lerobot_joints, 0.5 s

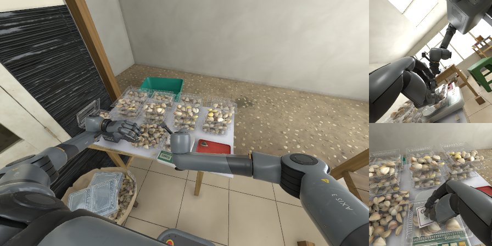R joints 64 15 -90 90 19 -67 147, 531 196 95, 13 58 -81, 89 -42 -16, 0, tips 18 38 123, 24 55 125, 6 44 75, -13 40 67. L joints 16 60 -35 49 -23 105 57, 448 366 139, 3 -78 -62, -1 62 -79, 41, tips 17 -18 123, 26 -76 124, 6 -76 125, -15 -76 121. Torso joints 565. Base. Head 16 46. Camera 125 21 661, 67 19 -72, 28 -96 0
{"right_j1.pos": 63.8, "right_j2.pos": 15.3, "right_j3.pos": -89.9, "right_j4.pos": 89.9, "right_j5.pos": 19.1, "right_j6.pos": -67.3, "right_j7.pos": 147.2, "right_grip.pos": 0, "right_thumb_x.pos": 17.9, "right_thumb_y.pos": 38.2, "right_thumb_z.pos": 123.0, "right_index_x.pos": 24.2, "right_index_y.pos": 55.3, "right_index_z.pos": 124.8, "right_middle_x.pos": 5.6, "right_middle_y.pos": 43.8, "right_middle_z.pos": 74.9, "right_ring_x.pos": -13.1, "right_ring_y.pos": 40.3, "right_ring_z.pos": 66.6, "left_j1.pos": 16.5, "left_j2.pos": 59.7, "left_j3.pos": -35.3, "left_j4.pos": 48.9, "left_j5.pos": -22.8, "left_j6.pos": 104.5, "left_j7.pos": 57.3, "left_grip.pos": 43, "left_thumb_x.pos": 17.0, "left_thumb_y.pos": -18.2, "left_thumb_z.pos": 123.3, "left_index_x.pos": 26.2, "left_index_y.pos": -75.7, "left_index_z.pos": 124.4, "left_middle_x.pos": 5.6, "left_middle_y.pos": -75.9, "left_middle_z.pos": 124.6, "left_ring_x.pos": -15.2, "left_ring_y.pos": -75.7, "left_ring_z.pos": 121.1, "t1.pos": 564.8, "forward.pos": 0.0, "left.pos": 0.0, "turn_left.pos": 0.0, "pan.pos": 16.0, "tilt.pos": 45.9}

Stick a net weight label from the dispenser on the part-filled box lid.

{"right_j1.pos": 63.6, "right_j2.pos": 15.0, "right_j3.pos": -90.1, "right_j4.pos": 89.5, "right_j5.pos": 19.3, "right_j6.pos": -67.4, "right_j7.pos": 147.1, "right_grip.pos": 0, "right_thumb_x.pos": 15.6, "right_thumb_y.pos": 36.2, "right_thumb_z.pos": 123.6, "right_index_x.pos": 24.1, "right_index_y.pos": 55.9, "right_index_z.pos": 125.1, "right_middle_x.pos": 5.6, "right_middle_y.pos": 44.1, "right_middle_z.pos": 75.2, "right_ring_x.pos": -13.2, "right_ring_y.pos": 40.2, "right_ring_z.pos": 66.4, "left_j1.pos": 16.8, "left_j2.pos": 59.5, "left_j3.pos": -35.5, "left_j4.pos": 48.4, "left_j5.pos": -22.8, "left_j6.pos": 104.8, "left_j7.pos": 57.3, "left_grip.pos": 43, "left_thumb_x.pos": 17.0, "left_thumb_y.pos": -17.9, "left_thumb_z.pos": 123.3, "left_index_x.pos": 25.7, "left_index_y.pos": -75.8, "left_index_z.pos": 124.4, "left_middle_x.pos": 5.6, "left_middle_y.pos": -76.0, "left_middle_z.pos": 124.5, "left_ring_x.pos": -14.7, "left_ring_y.pos": -75.8, "left_ring_z.pos": 121.0, "t1.pos": 564.1, "forward.pos": 0.0, "left.pos": 0.0, "turn_left.pos": 0.0, "pan.pos": 15.9, "tilt.pos": 45.9}
